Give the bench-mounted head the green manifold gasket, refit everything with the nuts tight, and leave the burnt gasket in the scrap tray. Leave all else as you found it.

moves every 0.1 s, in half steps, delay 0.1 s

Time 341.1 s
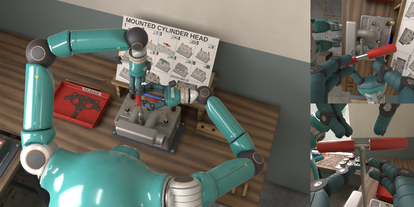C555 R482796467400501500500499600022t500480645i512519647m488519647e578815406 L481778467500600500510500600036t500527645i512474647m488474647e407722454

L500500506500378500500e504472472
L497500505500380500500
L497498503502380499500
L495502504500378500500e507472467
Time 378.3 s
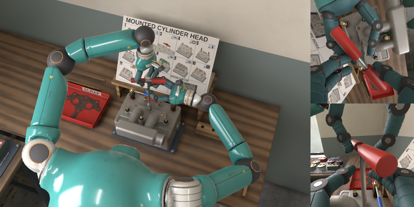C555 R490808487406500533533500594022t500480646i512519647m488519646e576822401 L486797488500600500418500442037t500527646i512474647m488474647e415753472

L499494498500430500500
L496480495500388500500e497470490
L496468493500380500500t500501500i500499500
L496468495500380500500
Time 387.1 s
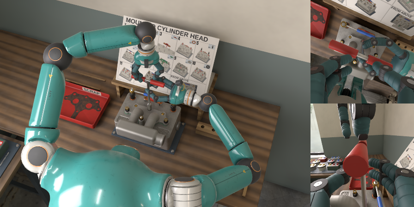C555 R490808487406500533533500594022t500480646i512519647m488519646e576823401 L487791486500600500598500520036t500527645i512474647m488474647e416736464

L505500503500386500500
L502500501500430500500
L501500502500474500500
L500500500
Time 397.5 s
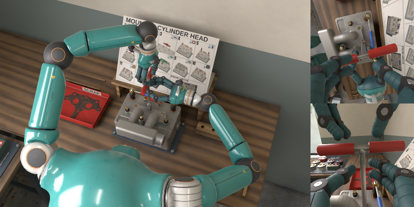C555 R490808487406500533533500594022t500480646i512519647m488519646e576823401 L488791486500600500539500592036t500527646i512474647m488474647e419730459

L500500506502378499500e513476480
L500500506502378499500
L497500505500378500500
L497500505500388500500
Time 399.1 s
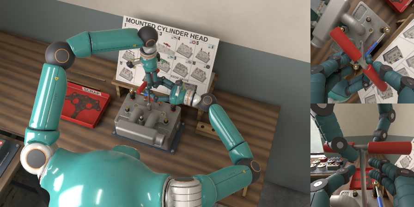C555 R490808487406500533533500594022t500480646i512519647m488519646e576823401 L489797487500600500497500600037t500528646i512473647m488474647e419732460

L498500494500618500500
L498500494500618500500e489518513
L497500497500618500500
L495498497500618500500t500497499
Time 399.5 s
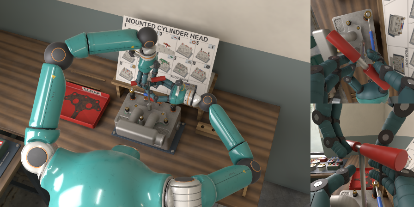C555 R490807487406500533533500594022t500480646i512519647m488519646e576822401 L488797486500600500575500566040t500529646i512471647m488474647e416736464

L495500497501606502500m500501500
L495498497501588502500t500491498i500508498m500506499
L498498499500570500500t500484496i500514497m500510498e497504503
L498498499500554500500t500481494i500518495m500512496
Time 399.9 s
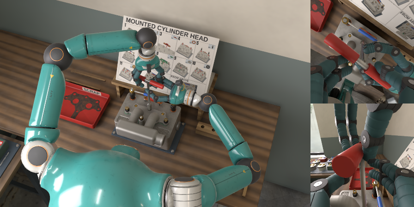C555 R490808487406500533533500594022t500480646i512519647m488519646e576823401 L487798486500600500600500498039t500530646i512468648m488478646e415739466

L498498499500538500500m500509497
L498498501500526500500t500486496i500516496m500503499
Lt500490497i500514497m500497501
Lt500492498i500513497m500495502
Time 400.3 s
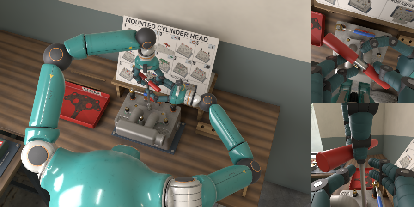C555 R490808487406500533533500594022t500480646i512519647m488519646e576823401 L487798486500600500598500481034t500528645i512467648m488486643e415740466

Lt500493499i500512498m500495502
Lt500492498m500497501
Lt500490497i500513497m500499500
hold
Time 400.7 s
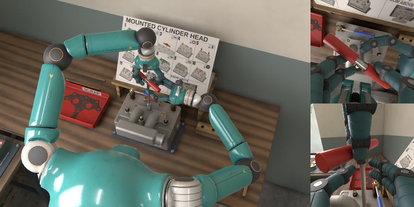C555 R490808487406500533533500594022t500480646i512519647m488519646e576823401 L487798486500600500598500481037t500529646i512467648m488482644e415740466

L499496498m500501499
Lt500489497i500514497
Lt500487497i500515497m500502500
Li500516496m500503499
Lt500486496
Lt500488497i500515497m500501500
L498496501500488500500t500490498i500513497m500498501
L496496501500454500500t500491498m500497501
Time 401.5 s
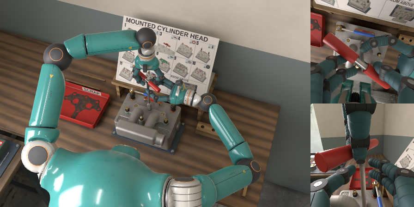C555 R490808487406500533533500594022t500480646i512519647m488519646e576823401 L487798486500600500598500482035t500528646i512467648m488484644e415740466

L497496503500430500500t500494498i500511497m500496501
L497498503500420500500t500498499i500506499m500496501
L497502503500418500500t500498500i500504500m500499501
L499502502500418500500t500501500i500500501m500496501
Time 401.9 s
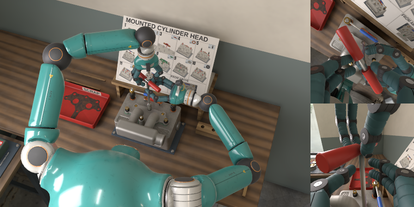C555 R490808487406500533533500594022t500480646i512519647m488519646e576823401 L486797486500600500594500534027t500523644i512477645m488480645e415737465

L499500502500436500500t500504501i500497501m500494501
L499500502500468500500
L500500500
hold
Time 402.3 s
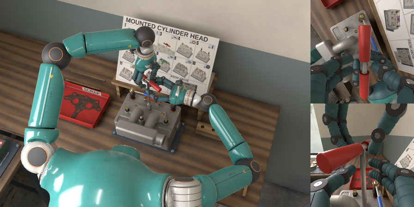C555 R490808487406500533533500594022t500480646i512519647m488519646e576823401 L486797487500600500575500566034t500526645i512475646m488475646e415736464

hold
hold
hold
L500502500
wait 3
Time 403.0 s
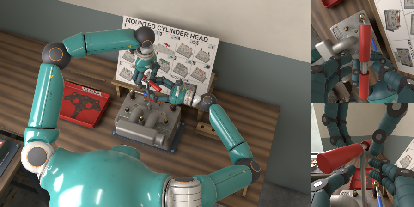C555 R490808487406500533533500594022t500480646i512519647m488519646e576823401 L486798487500600500576500565035t500527645i512474647m488474646e415736464

Lt500495500i500505500m500504500
hold
Li500505500m500504500
Lt500495500i500505500m500504500
Lt500496500i500505500m500504500
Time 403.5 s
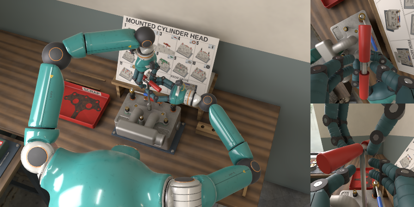C555 R490808487406500533533500594022t500480646i512519647m488519646e576823401 L486798487500600500576500565024t500521645i512480647m488479646e415736464

Lt500496500i500505500m500504500
Lt500496500i500505500m500504500
Lt500496500i500505500m500504500
Lt500496500i500505500m500504500
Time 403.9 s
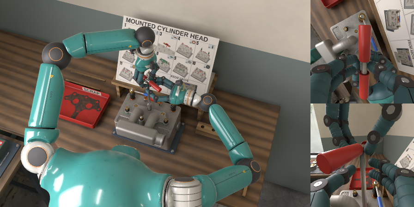C555 R490808487406500533533500594022t500480646i512519647m488519646e576823401 L486798487500600500576500565015t500517645i512485647m488483646e415736464

Lt500495500i500505500m500504500
Lt500501500i500501500m500504500
Lt500501500i500500499m500504500
Li500500499m500504500
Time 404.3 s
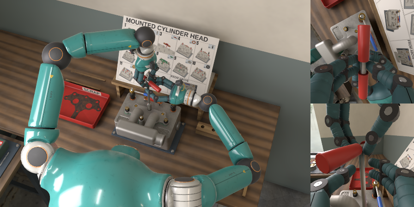C555 R490808487406500533533500594022t500480646i512519647m488519646e576823401 L486797487500600500576500565013t500516646i512486647m488487646e415736464

Lm500505500
Lm500505500
Lt500495498i500503499m500502499
Lt500490496i500507498m500504497
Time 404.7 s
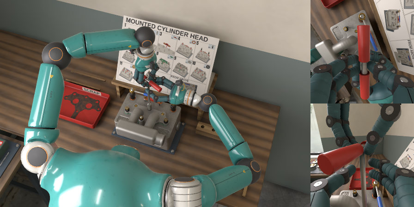C555 R490808487406500533533500594022t500480646i512519647m488519646e576823401 L486798487500600500576500565011t500517646i512486647m488490647e415736464

Lt500487495i500509497m500506497
Lm500507497
Lm500508497
Li500509497
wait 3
R500494500 L502486499t500488495i500510496m500509496
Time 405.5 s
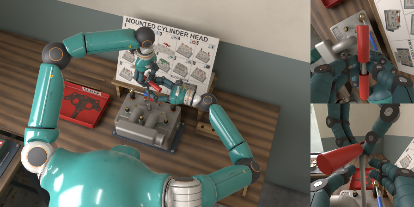C555 R490808487406500533533500594022t500480646i512519647m488519646e576823401 L486798487500600500576500565009t500514645i512487646m488490646e415736464

R500486500 L502472499
R499470498 L499458498e502480487
R499458498 L499450498500492500500i500511496e503476482
R498446499 L498442501500456500500t500486494i500512495m500510496
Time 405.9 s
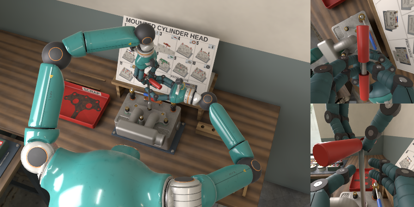C555 R490803487406500533533500594022t500480646i512519647m488519646e577819402 L486791487500600500575500566008t500514645i512487646m488490646e415732462

R494446500500498500500 L494444500500420500500
R475458499 L473458499500402500500i500512495
R451474497e495476526 L451474497500398500500
R434488496 L435488498500396500500
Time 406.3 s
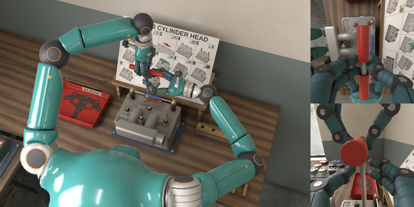C555 R486793487405500533533500595022t500480646i512519647m488519646e577813407 L482781487500600500526500597008t500514645i512487646m488491646e412726457

R430496497e494494516 L430496497500398500500e441466475
R430502495e480492533 L430500497500398500500e442466471
R434504496e478492531 L436502495500396500500
R451520497e481504520 L453518497500398500500
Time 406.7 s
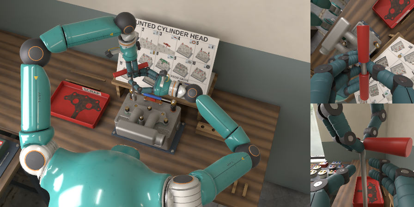C555 R471793486405500533533500595022t500480646i512519647m488519646e573811413 L468781486500600500452500588008t500514645i512487646m488490646e399719452

R470534498e483520507 L471534500500396500500
R490546501e486532496 L488546501498398501500e496502501
R500542500500498500500e489532491 L498540501500404500500e501504504
R502528499e494520493 L500524500500440500500
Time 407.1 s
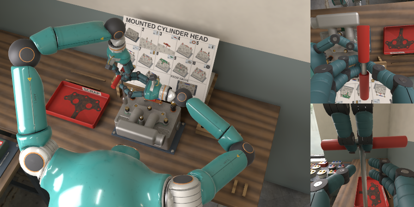C555 R466800486405500533533500595022t500480646i512519647m488519646e570817413 L462788486500600500405500530008t500514645i512488646m488490646e397718450

L499508498500478500500
hold
hold
R493496504
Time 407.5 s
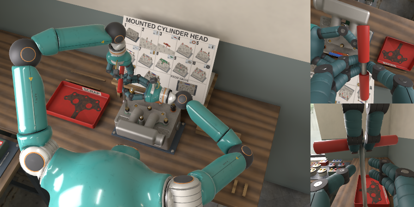C555 R466802485405500532532500595022t500480646i512519647m488519646e570818413 L462790486500600500401500512008t500514645i512488646m488491646e397718450

R487490506
R488492503
hold
hold
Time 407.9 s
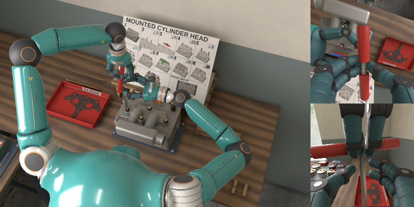C555 R464801486405500532532500595022t500480646i512519647m488519646e569817415 L462791486500600500401500512008t500514645i512488646m488491646e397718450

hold
Rt500505500i500495500m500495500
hold
Rt500505500i500495500
Rt500505500i500494500m500495500
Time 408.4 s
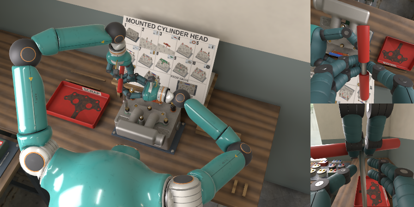C555 R464801486405500532532500595014t500484646i512515647m488515646e569817415 L462791486500600500401500513008t500514645i512488646m488491646e397718450

Rt500505500i500495500m500495500
Rt500505500i500494500
Rt500501500i500499500m500495500
Rt500504498i500496498m500497499
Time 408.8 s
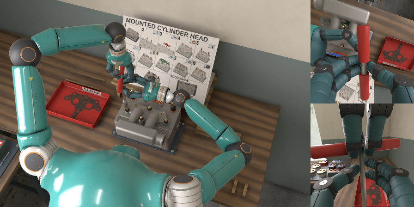C555 R464801486405500532532500595007t500488646i512511648m488512647e569817415 L462791486500600500401500513008t500514645i512488646m488491646e397718450

Rt500510495i500492496m500493497
Rt500516492i500487494m500490495
Rt500516492m500489494
Ri500487495m500489495
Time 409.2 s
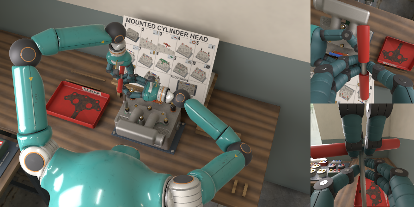C555 R464801486405500532532500595005t500489645i512510647m488510646e569817415 L462791486500600500401500513008t500514645i512488646m488490646e397718450

hold
L500498500
hold
L500500500t500493497i500507497m500505498
Lt500499500i500501500m500501500
Lt500502500i500498500m500498500
Lt500502500i500497500m500497500
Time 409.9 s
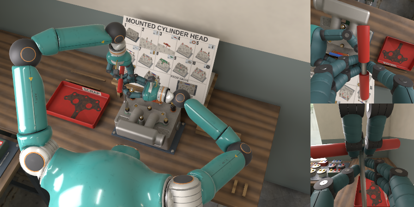C555 R464801486405500532532500595004t500489645i512510647m488510646e569817415 L462791486500600500401500513010t500515645i512487646m488490646e397718450

Lt500503500i500496500m500496500
Lt500508500i500492500m500489500
Lt500511500i500489500m500487500
Lt500508500i500491500
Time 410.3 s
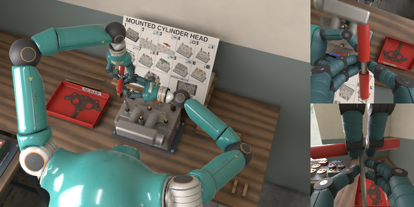C555 R464801486405500532532500595004t500489645i512510647m488510646e569817415 L462790486500600500401500513022t500521646i512481646m488483646e397718450

Lm500493500
hold
hold
hold
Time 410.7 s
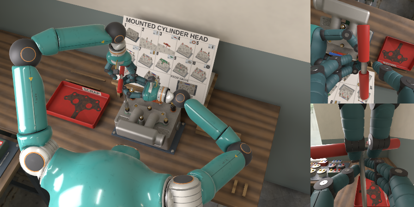C555 R464801486405500532532500595004t500489645i512510647m488510646e569817415 L462791486500600500401500513036t500527646i512474646m488474646e397718450

R499504498500508500500 L502490506500532500500
R501510498500514500500 L503484512500560500500
L500502508500546500500
L499524502
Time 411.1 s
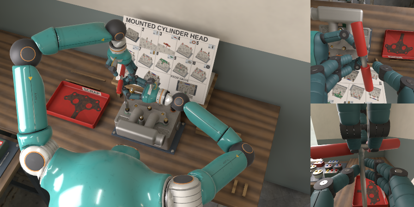C555 R464803486407500538538500593004t500489645i512510647m488510646e571815413 L462789487500600500408500540036t500527646i512474646m488474646e397720452

R500504500 L500524500
R500508500 L500516500
R500510500 L500512500
R500508500 L500510500
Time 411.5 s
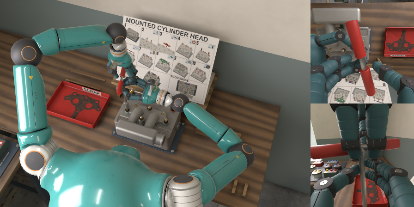C555 R464804486407500538538500593004t500489645i512510647m488510646e571816413 L463794487500600500409500541036t500527646i512474646m488474646e397721453

R500508500 L500508500
R499510498 L500508500
R499512498 L500512500
R500514500 L500514500
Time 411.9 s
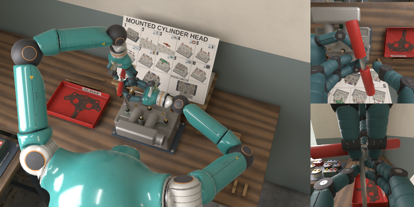C555 R464807486407500538538500593004t500489645i512510647m488510646e570818412 L462796487500600500409500541036t500527646i512474646m488474646e397722454

R500508500501502502500 L499510498
hold
R499500498500500500500 L500500500
R500500500
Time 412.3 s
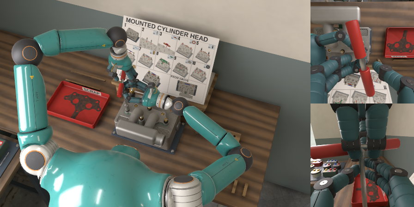C555 R464808486408500538538500592004t500489645i512510647m488510646e570820412 L462797487500600500409500541036t500527646i512474646m488474646e397722454

hold
hold
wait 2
R500496500
hold
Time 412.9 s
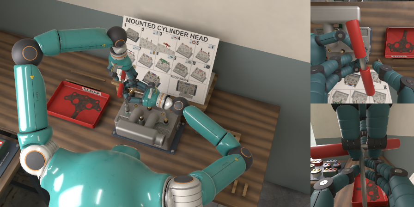C555 R464808486408500538538500592004t500489645i512510647m488510646e570820412 L462797487500600500409500541036t500527646i512474646m488474646e397722454

hold
hold
R506500498t500508497i500493497m500494498
R512500497t500501500i500499500m500499500
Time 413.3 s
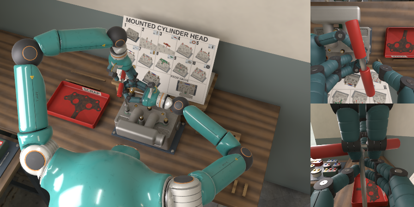C555 R465808486408500538538500592004t500489645i512510647m488511646e570820411 L462797487500600500409500541036t500527646i512474646m488474646e397722454

R510500497t500498500i500502500m500501500 L504500501
Rt500497500i500503500m500503500 L508498500500508500500
Rt500497499i500504499m500504499 L510500497500548500500
Rt500494500i500507500m500507500 L506500498501590502500
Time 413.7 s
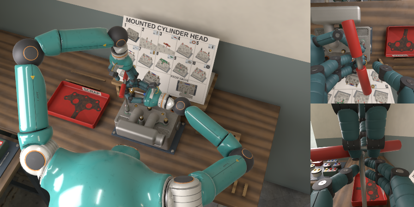C555 R466807486408500538538500592010t500486645i512513647m488513646e571820411 L464797487500600500416500554036t500527646i512474646m488474646e397723455

R500502500 L504500499500608500500
L503500497500610500500e490520515
Rt500498500 L500500494500612500500
L500500494500612500500
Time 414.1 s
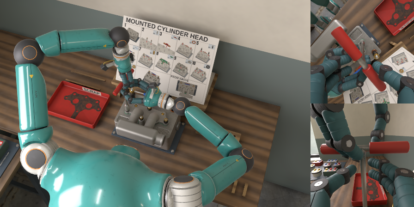C555 R466808486408500538538500592021t500481645i512518647m488519646e571820411 L464797486500600500481500598036t500527646i512474647m488474646e395728459

Rt500499500 L500500494500612500500
L498500494500612500500e493516510
L496498495500612500500
L497498497500614500500
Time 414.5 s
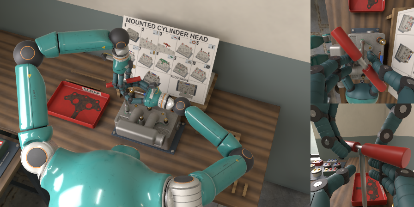C555 R466808486408500538538500592022t500480645i512519647m488519646e571820410 L464797485500600500568500573037t500527646i512473647m488474646e393732462

L495502497500612500500
L495500497500612500500i500501500
L495500497500612500500e492516509
L496500499500612500500
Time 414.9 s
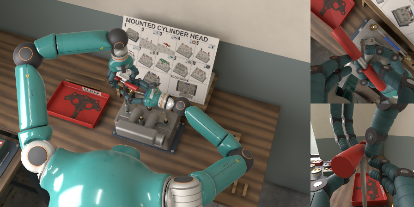C555 R466808486408500538538500592022t500480645i512519647m488519646e571820410 L463797485500600500600500509037t500527646i512473647m488474646e391737465

L494500502500612500500
L495500504500612500500
L495500504501612502500e496518509
L497500503501596502500i500502500
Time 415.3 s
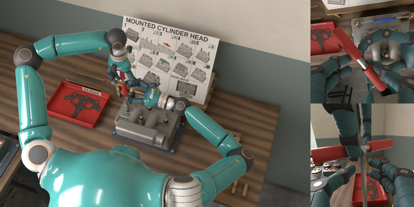C555 R466808486408500538538500592022t500480645i512519647m488519646e571820410 L462797485500600500574500432037t500527646i512473647m488474646e389742467

L500498500500516500500
L503492497500430500500
L505480496500388500500i500499500e508470485
L505468496500380500500i500499500e509460479
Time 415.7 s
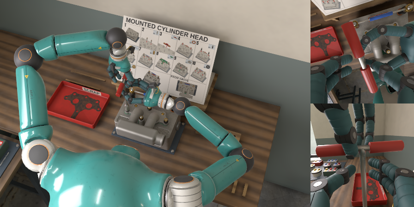C555 R466808486408500538538500592022t500480645i512519647m488519646e571820410 L462795485500600500590500456036t500527646i512475647m488474646e390740466

L506468498502380499500e509462479
L506482500500378500500e510470483
L507490502499378498500e512472484
L505498503500380500500
